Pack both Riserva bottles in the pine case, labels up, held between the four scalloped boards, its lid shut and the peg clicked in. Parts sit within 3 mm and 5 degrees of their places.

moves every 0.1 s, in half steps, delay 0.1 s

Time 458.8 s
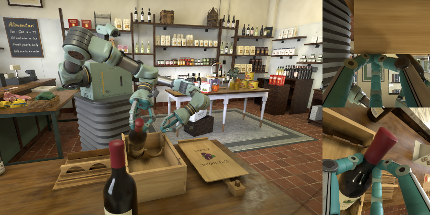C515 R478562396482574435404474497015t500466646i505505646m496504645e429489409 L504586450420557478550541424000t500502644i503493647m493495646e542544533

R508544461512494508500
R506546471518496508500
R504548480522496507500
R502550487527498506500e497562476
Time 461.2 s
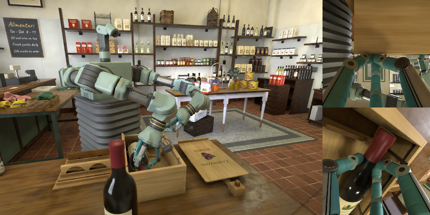C515 R480597388456588482414453479014t500466646i505504646m496504645e440519409 L504586451420557479549541423000t500502644i503493647m493495646e542544533

R498524504517500504500
R498514504513500502500
R498508504
R498502507
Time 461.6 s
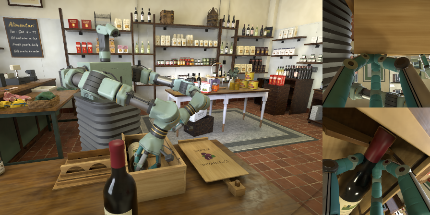C515 R480600387454588488415453476014t500466646i505504646m496504645e442524411 L504586451420557479549541423000t500502644i503493647m493495646e542544533

hold
hold
hold
hold
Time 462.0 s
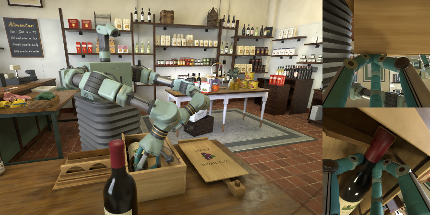C515 R480600388454588488415453476014t500466646i505504646m496504645e442524411 L504586451420557479549541423000t500502644i503493647m493495646e542544533

R498500504501500502500t500524491i474484477m524485479 L495502504
R500496503t500509498i490494494m509494494 L495490504
R501488504t500499500i501500500m499500500 L497470505
R501478504t500498500i501500500m498501500 L499450508499498498500t500475481i466524465m534521467
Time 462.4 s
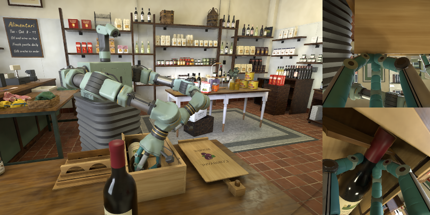C515 R481600388454588488416452476017t500465646i506505647m495505645e443524412 L504585451421557479549541423000t500503645i503494647m493496646e542544533

R502466509t500497500i502501500m498501500 L507440523490494498500t500486489i478517478m524514479
R502460509i501501499 L513446545480490499500t500511499i503502495m499500495
R502460509t500499500i508505499m491505500 L522462577469484495500t500525501i523491500m481489500
R502466509t500499500i516509500m484509501 L531478603460478490500t500522502i524488501m479487502
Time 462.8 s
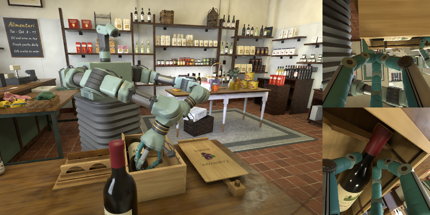C515 R482594389454588488416452476024t500463646i510506646m491506645e443520412 L506576457423556470554533423008t500514645i509494644m490495644e545541546

R502466509t500498500i517509500m483509501 L539488620453472480500t500519502m482489503
R504464510t500501500i512506501m488506501 L539494627454472471500e476488704
R502464509t500503500 L536494620460474463500e463474686
R502470506t500505500 L531494608467478459500
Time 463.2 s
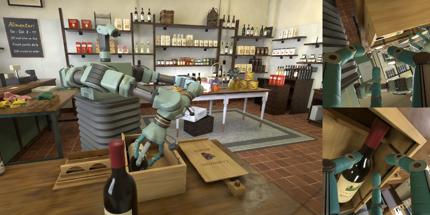C515 R483588390454588488416452476048t500463646i526515647m475515646e444516413 L514575478439554443569502428049t500533647i528484646m472484647e542540581

R497482503t500506500 L523494581477484464500
Rt500505500 L516496555485490473500
L507498529
R497498500 L502498511498500494500
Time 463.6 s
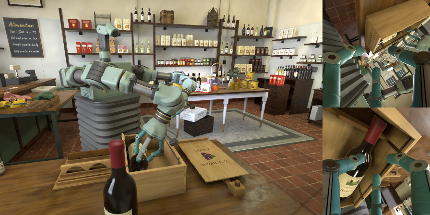C515 R483586391454588488416452476044t500470646i526515647m474515646e444515413 L519575489453557432573482434050t500533647i528483646m472484647e536535598

hold
hold
hold
hold
hold
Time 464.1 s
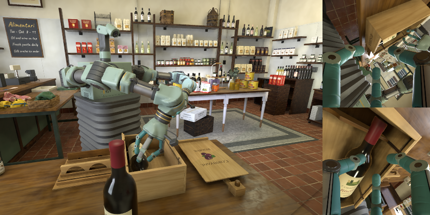C515 R484586391454588488416452476044t500470646i526515647m474515646e444515413 L519575489453557432573481434050t500533647i528483646m472484647e536535599

L496498498
L496498498
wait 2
L494496500
R496488501e505500503 L494486500e503490497
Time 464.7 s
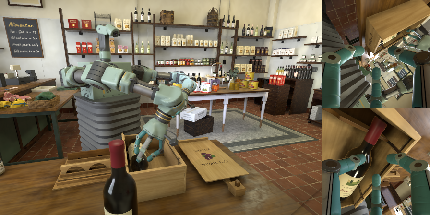C515 R484586391454588488416452476044t500470646i526515647m474515646e444515413 L519575489453557432573481434050t500533647i528483646m472484647e536535599

R496472501e505482503 L497470500e502474496
R496452501e507462505 L497452500e502454496
R494438500e507448505 L497440500e502444496
R496436501e507446508 L496436501e503442495
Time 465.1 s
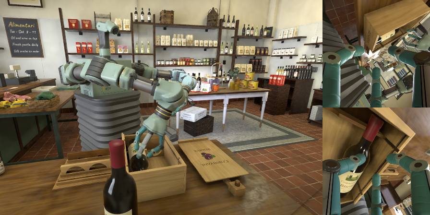C515 R484579391454588488416452476044t500470646i526515647m474515646e444509413 L518568489453557432573481434050t500533647i528483646m472484647e536528599

R496442501e507450508 L497440500e502448496
R496456501e508462506 L497454500e503458495
R496474501 L497474500e502476496
hold
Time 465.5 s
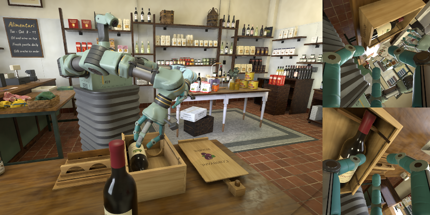C515 R484571391454588488415452476044t500470646i526515647m474515646e444500413 L519559489453557432573481434050t500533647i528483646m472484647e536520599

hold
hold
hold
hold
B500500501
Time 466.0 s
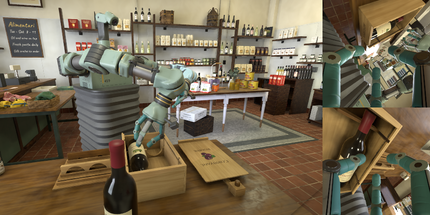C515 R484571391454588488416452476044t500470646i526515647m474515646e444500413 L519560489453557432573481434050t500533647i528483646m472484647e536520599

B504501510
B511503527
B518505545
B522506556
